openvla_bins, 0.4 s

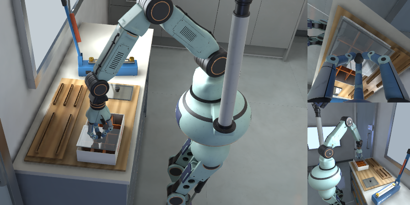R -223 127 1496, -7 77 63, -99 -11 2, 17, tips 0 -16 146, 15 9 146, -14 8 146. Base. Camera 1184, 7 -77 -64

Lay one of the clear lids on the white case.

127 136 132 128 126 124 4 128 128 128 128 128 128 128 128 128 128 128 128
